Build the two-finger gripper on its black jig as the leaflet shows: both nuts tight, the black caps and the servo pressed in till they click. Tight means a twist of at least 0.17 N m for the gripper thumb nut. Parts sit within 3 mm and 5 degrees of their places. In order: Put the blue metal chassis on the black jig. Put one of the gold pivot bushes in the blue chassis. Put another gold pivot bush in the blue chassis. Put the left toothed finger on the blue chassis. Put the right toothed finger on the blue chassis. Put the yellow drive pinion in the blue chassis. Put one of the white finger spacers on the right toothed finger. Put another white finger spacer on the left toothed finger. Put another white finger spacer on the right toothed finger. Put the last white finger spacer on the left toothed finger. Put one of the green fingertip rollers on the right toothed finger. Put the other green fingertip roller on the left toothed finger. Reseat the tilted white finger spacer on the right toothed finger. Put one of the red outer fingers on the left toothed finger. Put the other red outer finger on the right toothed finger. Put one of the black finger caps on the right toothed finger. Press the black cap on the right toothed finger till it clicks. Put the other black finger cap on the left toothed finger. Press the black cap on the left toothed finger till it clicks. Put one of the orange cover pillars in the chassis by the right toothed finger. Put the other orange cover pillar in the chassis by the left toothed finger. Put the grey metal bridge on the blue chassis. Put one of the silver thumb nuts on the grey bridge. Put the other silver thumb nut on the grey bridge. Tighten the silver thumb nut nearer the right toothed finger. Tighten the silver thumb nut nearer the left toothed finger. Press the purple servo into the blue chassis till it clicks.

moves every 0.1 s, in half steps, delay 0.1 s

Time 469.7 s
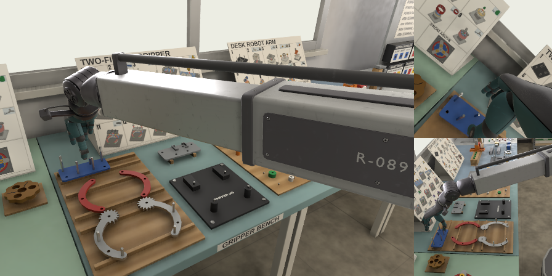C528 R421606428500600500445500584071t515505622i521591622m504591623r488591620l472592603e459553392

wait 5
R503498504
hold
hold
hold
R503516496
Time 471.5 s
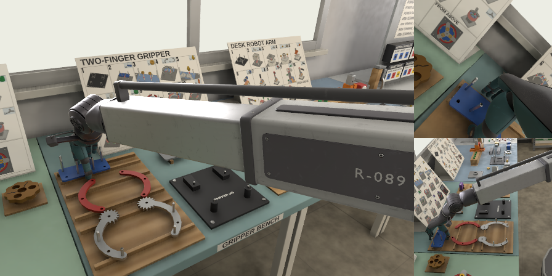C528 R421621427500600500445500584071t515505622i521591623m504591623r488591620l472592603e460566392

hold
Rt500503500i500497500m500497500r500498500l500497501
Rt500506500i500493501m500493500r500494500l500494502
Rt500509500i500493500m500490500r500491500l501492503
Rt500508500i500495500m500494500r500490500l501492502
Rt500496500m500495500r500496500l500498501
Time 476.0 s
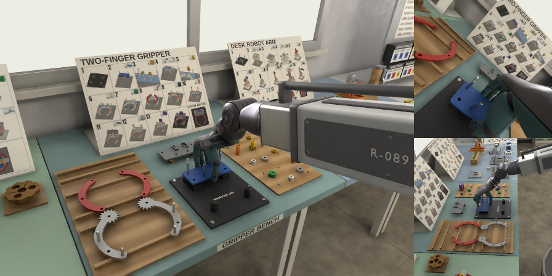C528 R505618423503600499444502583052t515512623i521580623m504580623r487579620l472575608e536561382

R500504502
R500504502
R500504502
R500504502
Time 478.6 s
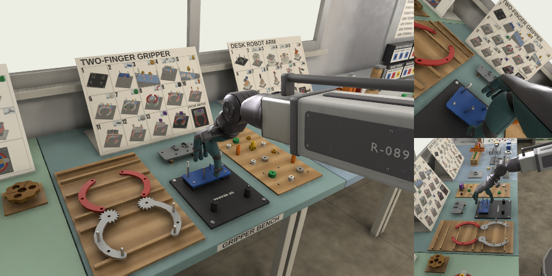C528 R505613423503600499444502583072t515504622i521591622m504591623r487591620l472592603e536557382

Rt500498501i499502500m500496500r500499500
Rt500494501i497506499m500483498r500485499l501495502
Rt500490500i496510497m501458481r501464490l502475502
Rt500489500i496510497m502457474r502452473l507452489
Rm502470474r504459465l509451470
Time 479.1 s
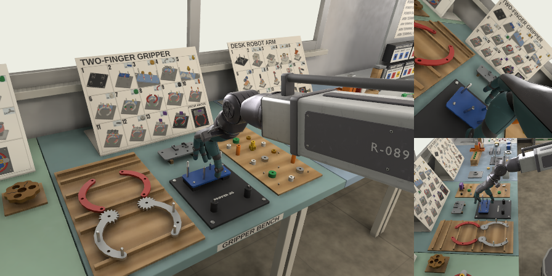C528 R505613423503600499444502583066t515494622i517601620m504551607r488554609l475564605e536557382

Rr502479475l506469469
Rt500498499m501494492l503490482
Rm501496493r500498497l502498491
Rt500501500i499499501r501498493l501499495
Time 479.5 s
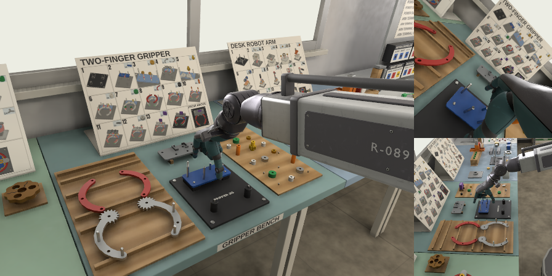C528 R505613423503600499444502583065t515490622i516603619m506537590r491533584l481533575e536557382

R505492505500504500500t500505500i499495501l501499496
R511482509500510500500t500508500i499493502
R516478512500512500500t500510500i500491502
R520480515500514502500t500510499i500492502
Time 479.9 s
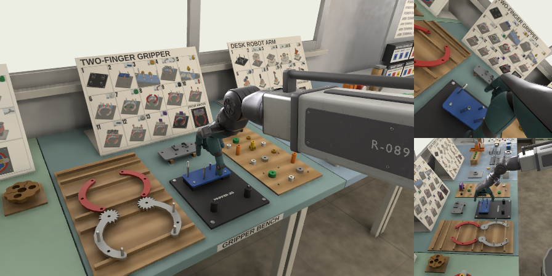C528 R507609424503600499449502586053t515498622i515596621m507536587r492532579l482532571e536554383

R527484523500516502500t500510493i500492497
R536488528500520500500t500511487i500491491
R542492531500522500500t500510487i500490486
R545496532500522500500t501510491i501490487
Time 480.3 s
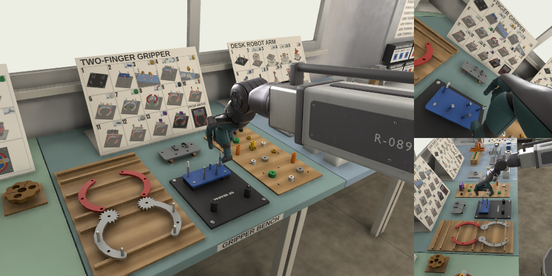C528 R515606430501600499462502593032t515513610i515583613m507536587r492532578l482532570e540552385

R547498536500522500500t502509494i502491492
R549500538500524500500t502510496i502490497
R549502538500524500500t501510498i501494499
R549504536500524500500t500504499i500495500
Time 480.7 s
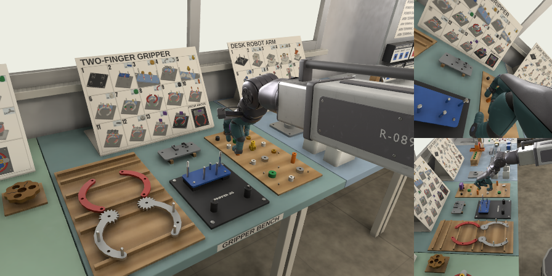C528 R526606438500600498479502598014t517525604i517571605m507536587r492532578l482532570e545552391

R549504536500526500500t500502500i500495500
R549504536500526498500
R547502536502524498500t500501500
R549502538502524500500t500500499i501497499m500500499
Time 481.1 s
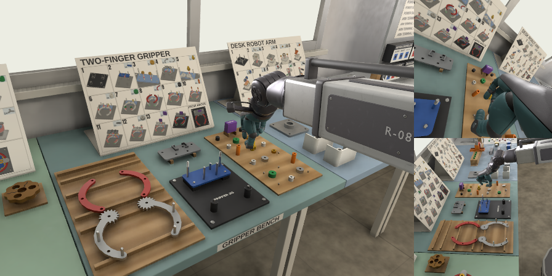C528 R536607446500600498499502600009t517527604i518567605m507536587r492532578l482532570e550552396

R549504536500524500500t500505498i501493497m500499497r500499496l501500498
R549506536500524500500t500501500i500501500m500501500r500500499l500501500
R547506536502524500500l500500501
R549510536500524500500
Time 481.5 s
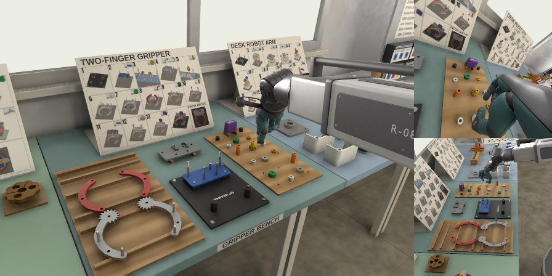C528 R547608453499600499517501598007t517529604i518566605m507536586r492532578l482532570e555553403

R545514532500524498500
R540516531502522498500
R536520528502520500500
R531524524500520500500
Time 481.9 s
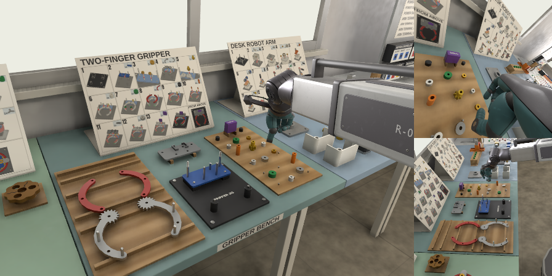C528 R557612460498600499534501594008t517529604i518567605m507537587r492532578l482532570e558557410

R522526517500516500500
R513526510500512500500
R507524505500510498500
R504522503502508498500
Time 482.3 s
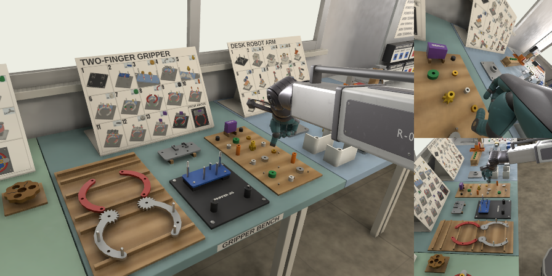C528 R560617463499600499544501590008t517529604i518567605m507537587r492532578l482532570e559562414

R501514504
R500504502
hold
hold
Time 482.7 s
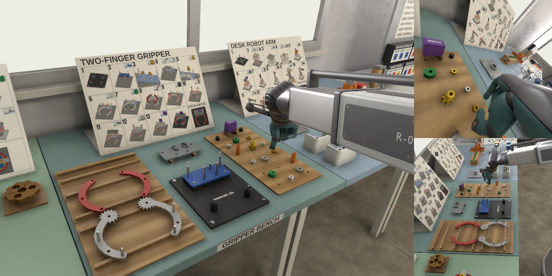C528 R561619463499600500545500589008t517529604i518567605m507537587r492532578l482532570e559563414

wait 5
R498502500
hold
hold
hold
R500502502
R500506502
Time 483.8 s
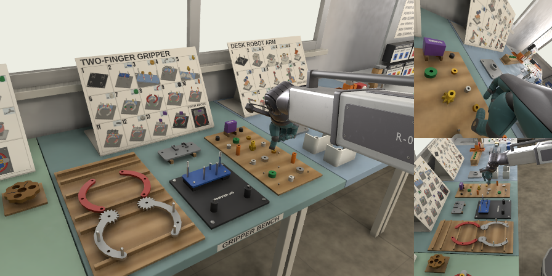C528 R560619463499600500545500589008t517529604i518567605m507537587r492532578l482532570e558564414

R500510500
R500510500
R500510502
R500510502
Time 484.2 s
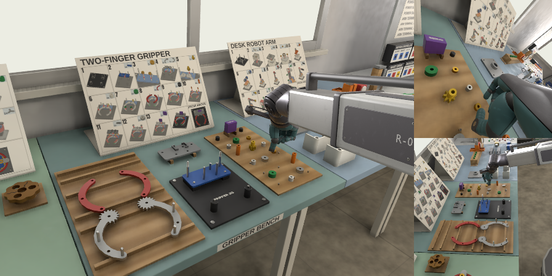C528 R560621463499600500545500589008t517529604i518567605m507537587r492532578l482532570e558565414

R500510500
R500510500
R500510502
R500510502
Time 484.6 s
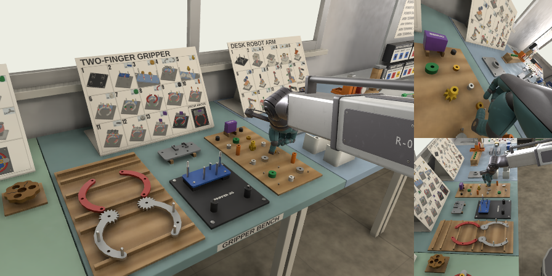C528 R561624463499600500545500589008t517529604i518567605m507537587r492532578l482532570e558567414

R500510500
R498510500
R498510502
R500508502
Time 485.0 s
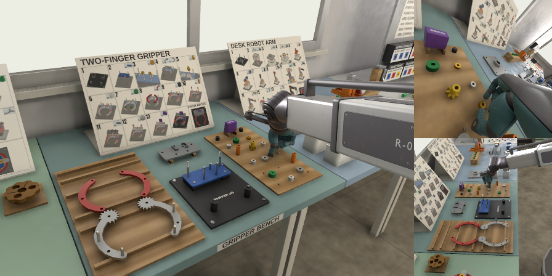C528 R560626463499600500545500589008t517529604i518567605m507537587r492532578l482532570e558569414

hold
R500502500
R500504500
hold
R500500502
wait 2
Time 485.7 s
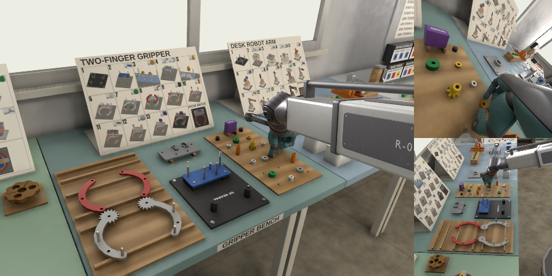C528 R560626463499600500545500589008t517529604i518567605m507537587r492532578l482532570e558570414

hold
hold
hold
R498500500
R496500499
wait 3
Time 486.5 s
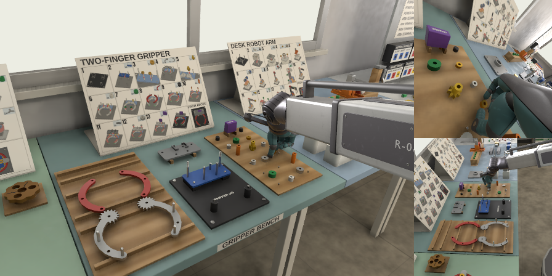C528 R560626463499600500545500589008t517529604i518567605m507537587r492532578l482532570e558569414

Rt500503500i500497500
Rt500505500i500495499
hold
Ri501495499
Ri501495499
Rt500502500
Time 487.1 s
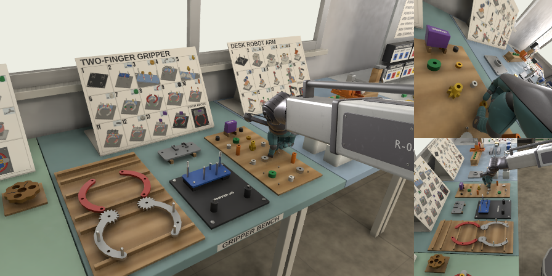C528 R560626463499600500545500589001t517533604i519561604m507537587r492532578l482532570e558569414

R500502500t500499500i500499500m500499500
Rt500500498i500499499m500498497r500499497l501500498
R500504502m500498496r500499496l501499497
R500504502t500503499i500497499m500498496r500499496l501499496
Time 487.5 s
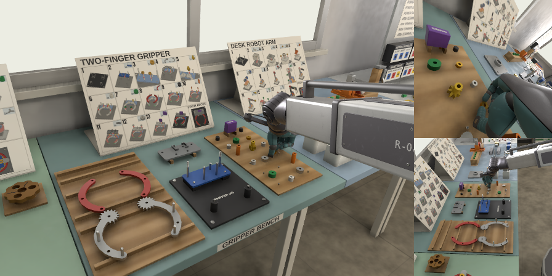C528 R560626463499600500545500589000t517533603i519559604m507536585r492531577l482532569e558570414

Rm500498496r500499496l501500497
R500502500m500499496r500499496l501500497
R500504500t500502500i500498499r500499496
Rm500500498
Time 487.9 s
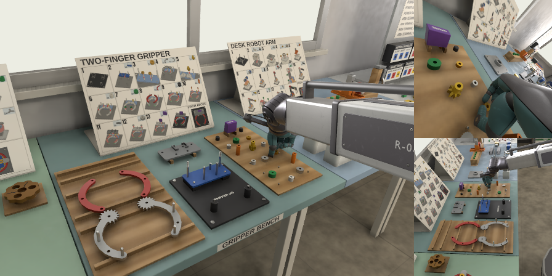C528 R560627463499600500545500589000t517535603i519557603m507534580r492530572l482531565e558570414

Rt500502500
Rt500502500i500498500m500500498l501500500
Rt500502499i500497499r500500497l501500499
Rt500503499m500499497r500500496l501500498
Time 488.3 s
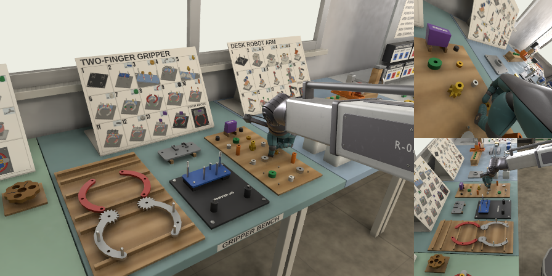C528 R560627463499600500545500589000t518538603i519555602m507534578r492530571l482531564e558570414

Rt500504499i501497498m500499497l501500497
Ri501497498m500499496r500499496l501500497
Rm500500496r500500496
R502494502498502500500t500504499i500497499
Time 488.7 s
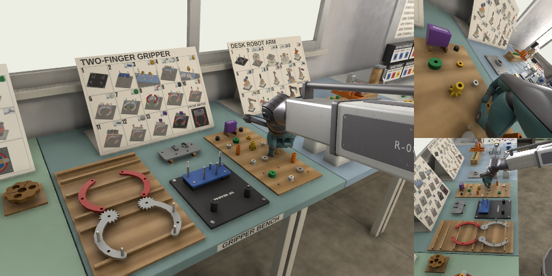C528 R560627463499600500545500589000t518539602i520553601m507533574r492529567l483531560e558570414

R502480502498504502500m500500498r499500497l501500499
R496462497496512503500
R487448490494524503500t500504499i501497499
R469444478491534505500
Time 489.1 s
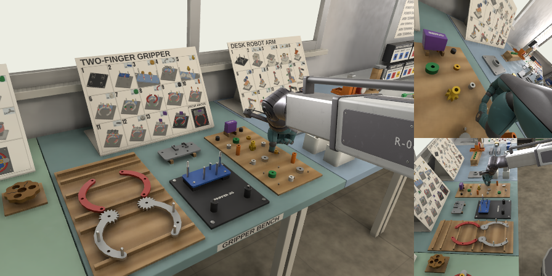C528 R559621462498600498552503586000t518541603i520552601m507533572r492529565l483530558e555563415

R453452464489540506500
R464472472492526503500
hold
R498500500498502500500
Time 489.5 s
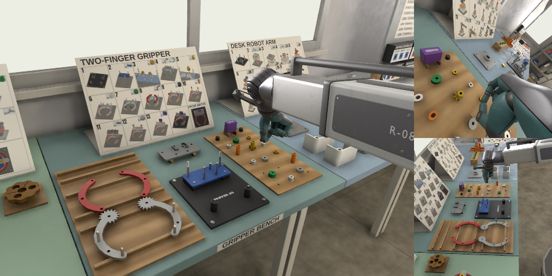C528 R552613456494600494569509572000t518541603i521552602m507533572r492529564l483530558e547556414

Rm500500499
Rt500502499i499499499m500500502r500500501l501500502
R504498503500498500500t500501499m500500503r500500502
R515494510504492497500t500497500i499504501m500501507r500500503l500501504
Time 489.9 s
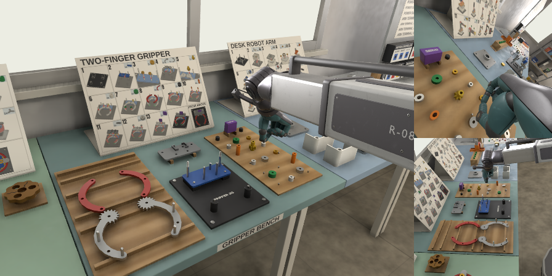C528 R552613456494600493569509572000t518541604i520552602m507533572r492529565l483530559e547556414

R528496516505484495500t500491501i499511503m500502507r499502509l500501505
R541510523507478495500t499489500i498514503m500501508r499502507l500502510
R544524524507478495500t500491501m499500507r499501505
R528532516506484497500t500495500m499502507r500501503
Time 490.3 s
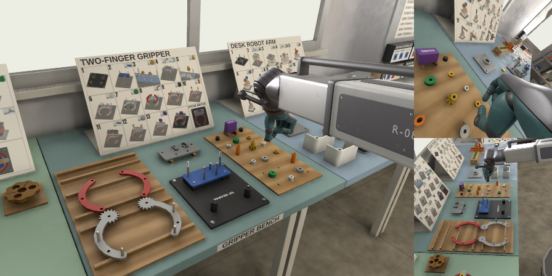C528 R559614460497600497559504581003t517531604i518564605m507534581r491531574l482532566e555559414

R513532506506488497500m500501503r500501502
R504518501m500502502r500500502
R500504502l500500502
hold
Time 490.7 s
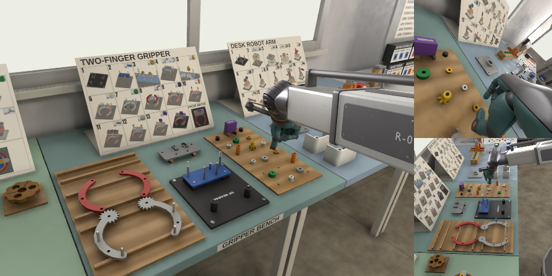C528 R562619462499600500553501585008t517528604i518567605m506536586r491531578l482532570e557563414

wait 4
R500502500
R500506500
R502508502
R502510502
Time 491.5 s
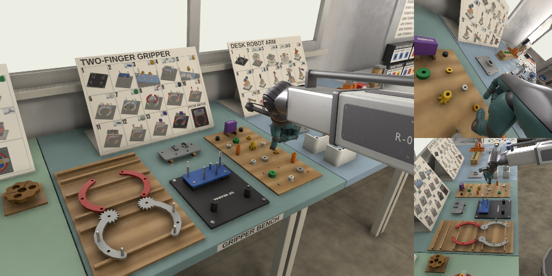C528 R562619462499600500553500585008t517528604i518567605m506536587r491531578l482532571e558564414

R500512500
R500512500
R500510502
R500510502
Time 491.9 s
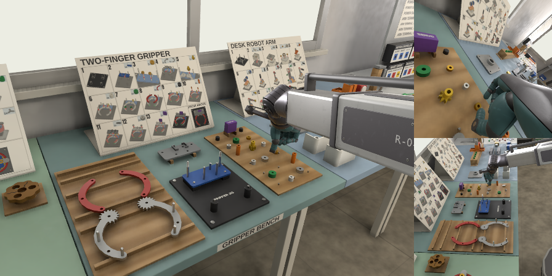C528 R562622462499600500553501585008t517528604i518567605m506536587r491531578l482532571e558566414

R500510502
R500510500
R500510500
R500512500
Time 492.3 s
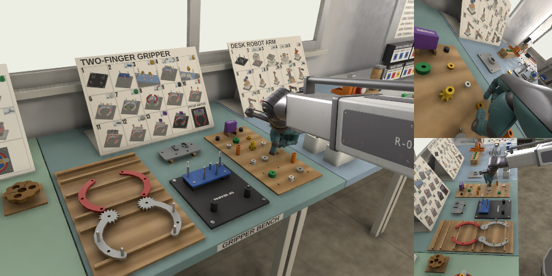C528 R562624462499600500553500585008t517528604i518567605m506536587r491531578l482532571e558568414

R500512502
R500508502
R500504500
R500504500
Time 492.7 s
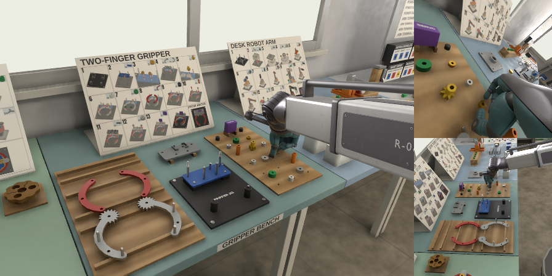C528 R562626462499600500553500585008t517528604i518567605m506536587r491531578l482532571e558569414

hold
R500504502
hold
R500500500
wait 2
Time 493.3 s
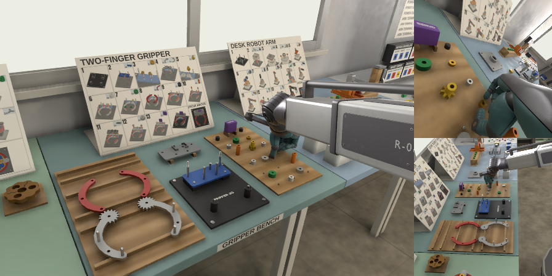C528 R562626462499600500553500585008t517528604i518567605m506536587r491531578l482532571e558570414

Ri499500501
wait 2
Rt500502500i500498500
R498502500t500505500i501495499
R496502501
Ri501495499
Rt500502500i500495499
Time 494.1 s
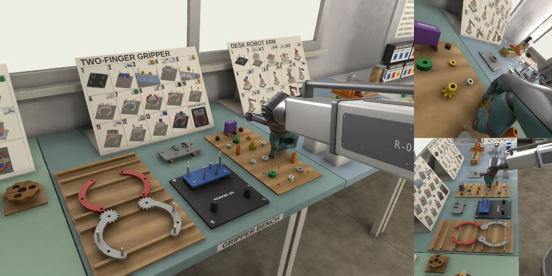C528 R562626462499600500553500585002t517532604i519562604m506536587r491531578l482532571e557570414

Rt500499500i499500500
Rt500500499i500499499m500500499r500500498l501500499
Rt501502498i501497498m500498496r500499496l502499497
Rm500498496r500499496l502499496
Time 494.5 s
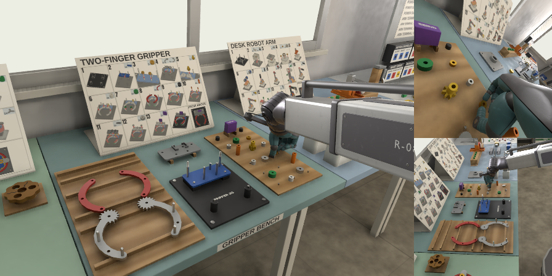C528 R562626462499600500553501585001t517532604i518561604m506536586r491531578l482532570e557570414

R500502500t500504498i500496498m500498496r500499496l502499496
R500504500t500504499i501496499m500498496r500499496l502499496
Rm500498496r500499496l501499496
Ri501495498m500499496r500499496l501500497
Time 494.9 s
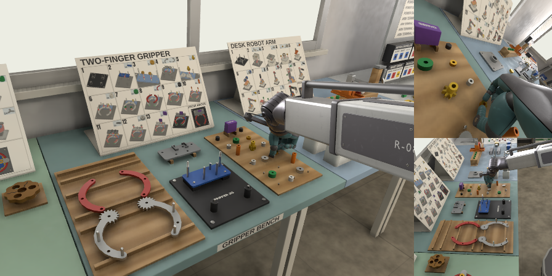C528 R562627462499600500553500585000t518534603i519560604m506533581r492530573l483530564e557570414

Rm500499496r500499496l501500497
Rm500499496r500499496
hold
Rm500500497r500500496l500501499
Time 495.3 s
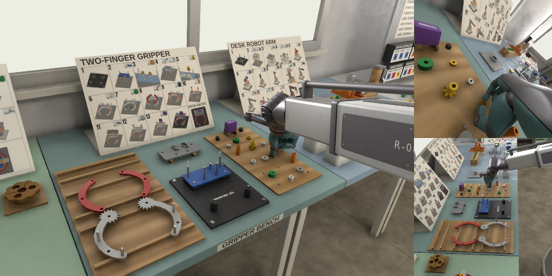C528 R562626462499600500553500585000t518535604i519560604m507532575r492529569l484530560e557570414

R500502502
R500500502
R500498502m500501498r500500497l500501499
R500494502
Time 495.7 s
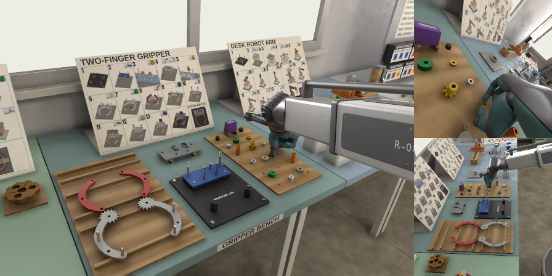C528 R562626462499600500553500585000t518535604i519560604m507532573r492529567l483531558e557569414

R500492502
R500492500
R500492500t499501499i500498500m500500501r500501499l501500502
R500492502t499500499i500499500m500500503r500501501l501500504
